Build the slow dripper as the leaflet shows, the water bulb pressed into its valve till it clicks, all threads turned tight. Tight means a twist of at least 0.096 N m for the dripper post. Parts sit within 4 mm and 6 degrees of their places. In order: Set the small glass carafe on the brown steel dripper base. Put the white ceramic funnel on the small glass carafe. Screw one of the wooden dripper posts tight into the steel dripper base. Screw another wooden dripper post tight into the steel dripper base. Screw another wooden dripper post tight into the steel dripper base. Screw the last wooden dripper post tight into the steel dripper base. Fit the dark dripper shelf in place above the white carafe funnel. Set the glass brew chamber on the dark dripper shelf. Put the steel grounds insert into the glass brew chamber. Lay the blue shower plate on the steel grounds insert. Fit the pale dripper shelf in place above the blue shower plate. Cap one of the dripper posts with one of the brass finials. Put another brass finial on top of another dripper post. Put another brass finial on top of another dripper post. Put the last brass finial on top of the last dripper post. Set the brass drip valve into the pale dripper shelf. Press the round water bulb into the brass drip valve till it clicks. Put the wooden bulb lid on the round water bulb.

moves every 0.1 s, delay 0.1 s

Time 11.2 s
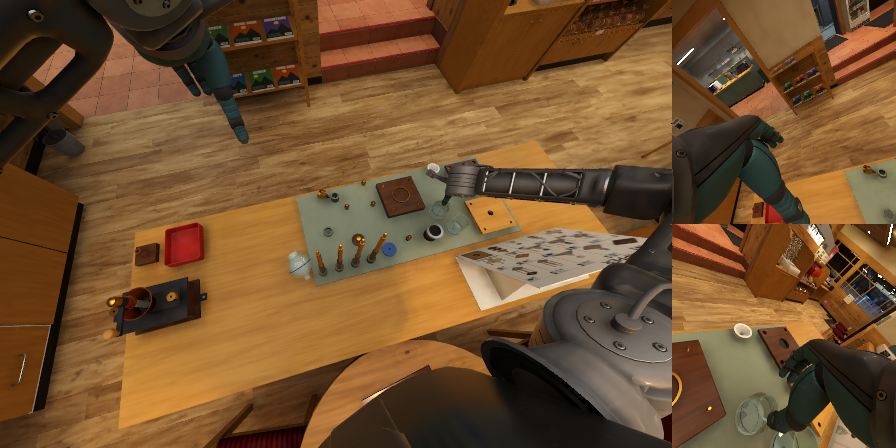C567 R600669346505600494572501570052t515513624i524580625m506580625r490540566e637570284 L462559320500600500551500414096t515512623i521394624m504394625r487393622e413538236 E469567

R498500496
R495499492
R496500493
hold
R500500500
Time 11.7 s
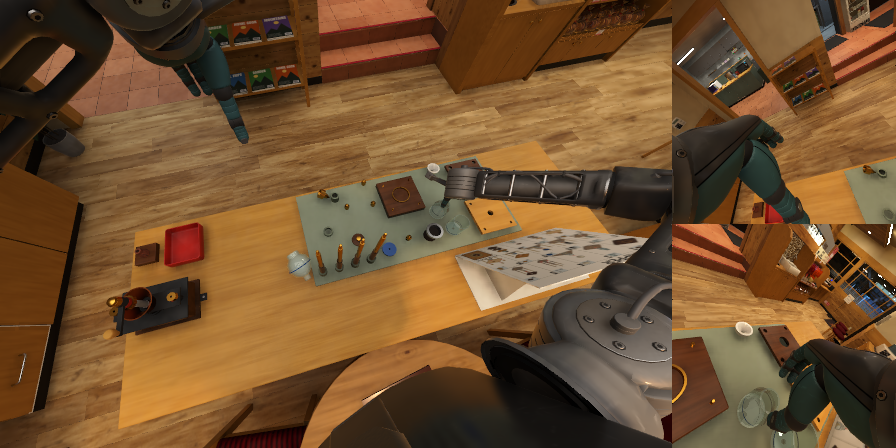C567 R598669344505600494572501570052t515513624i524580625m506580625r490540566e638570284 L462559320500600500551500414096t515512623i521394624m504394625r487393622e413538236 E469567

hold
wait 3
R500510500
R500520500
R500525500
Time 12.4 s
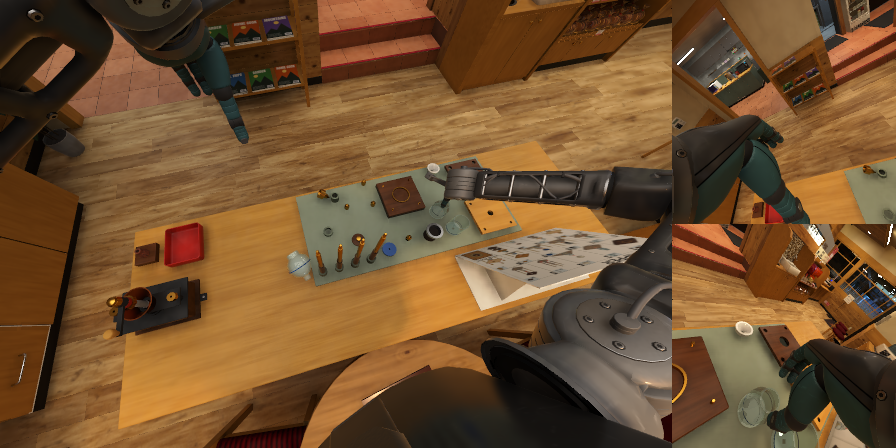C567 R598670344505600494572501570052t515513624i524580625m506580625r490540566e637570285 L462559320500600500551500414096t515512623i521394624m504394625r487393622e413538236 E469567

R500522499
R500513500
R500505500
hold
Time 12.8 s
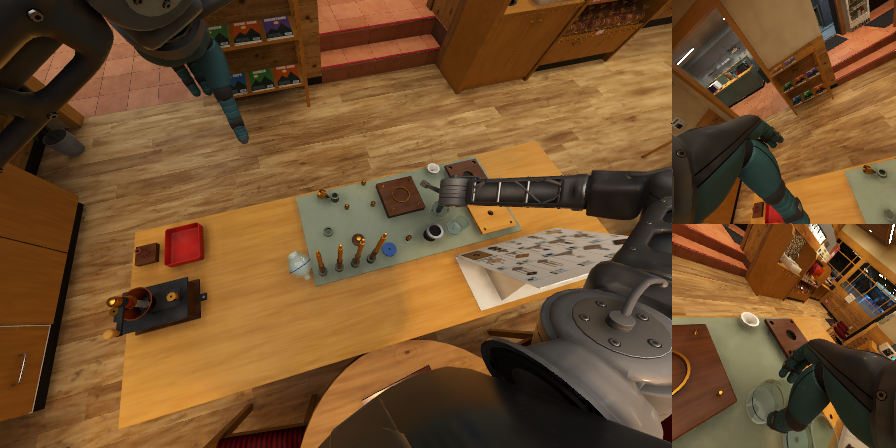C567 R598679344505600493572501570052t515513624i524580625m506580625r490540566e635574288 L462559320500600500551500414096t515512623i521394624m504394625r487393622e413538236 E469567

hold
Rt500506500i500495500m501495500
hold
Rt500506500i500495500m500495500
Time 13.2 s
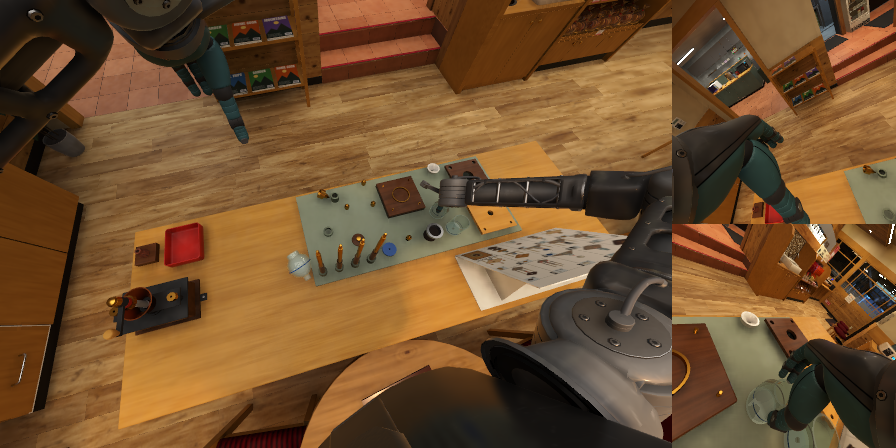C567 R598679344505600494572501570046t515516624i524578625m506577625r490540566e635574288 L462559320500600500551500414096t515512623i521394624m504394625r487393622e413538236 E469567

Rt500504500i500495500m500495500
Rt500504500i500495500m500495500
Rt500504500i500495500m500495500
Rt500505500i500495500m500495500
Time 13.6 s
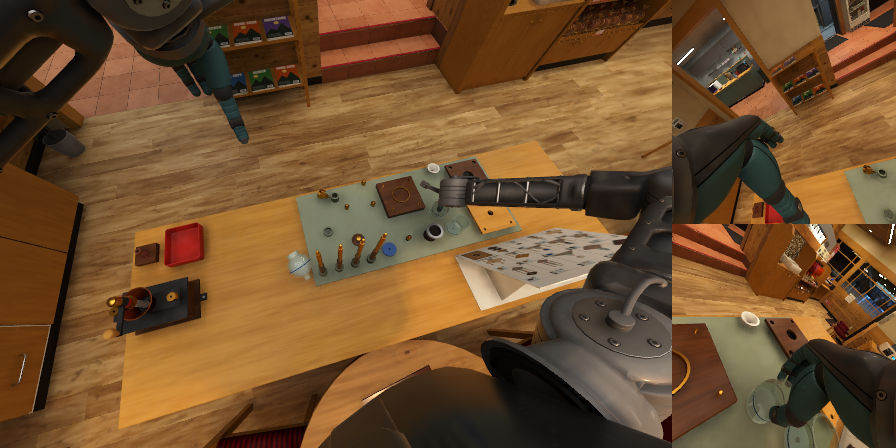C567 R598679344505600493572501570035t515521625i524571625m507571625r490540566e635574288 L462559320500600500551500414096t515512623i521394624m504394625r487393622e413538236 E469567

Rt500499500i500498500m500499500
Rt500508498i500497499m500497498r500500499
Rt501516496i499495498m500494497r500500497
Rt502522494i499492498m499491497
Rt502520495i499491498m499490497r500500497
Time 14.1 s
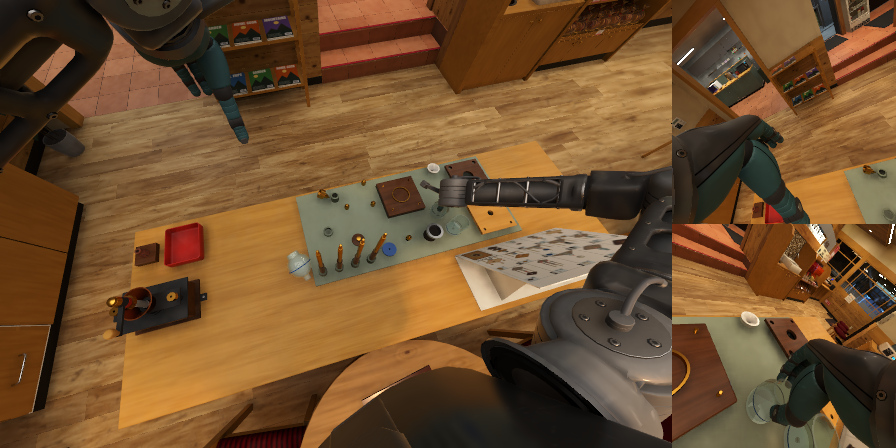C567 R598679344505600494572501570032t515523624i524569625m507570625r490541565e635574288 L462559320500600500551500414096t515512623i521394624m504394625r487393622e413538236 E469567

R499498500m499489497r500500497
R498486500i499490498
R496472502500498500500r500500497
R488461508500494500500
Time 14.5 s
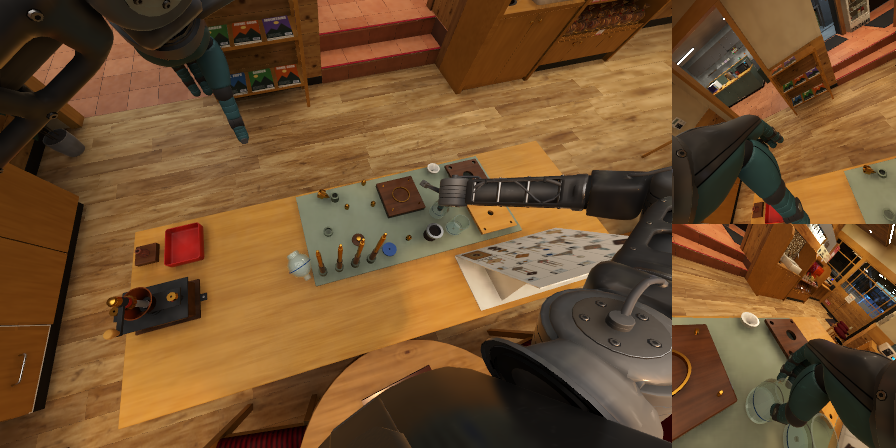C567 R598677344505600493572501570031t515524624i524569625m506570625r490541561e635573287 L461559320500600500551500414096t515512623i521394624m504394625r487393622e413538236 E469567

R476457512500489500500m500490496r500501497
R465462516500485500500
R459472519500482500500
R456489521499481500500t501519495r500501498
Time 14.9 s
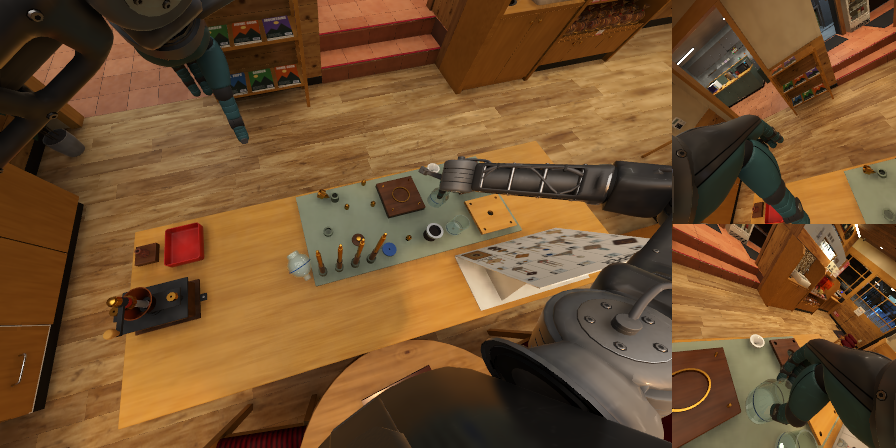C567 R589660349506600495561500579031t515524624i524569625m506569625r490541558e637570285 L462559320500600500551500414096t515512623i521394624m504394625r487393622e413538236 E469567

R455504522500481500500
R458516520500482500500
R464523517500484500500e480514521
R476525511500490501500
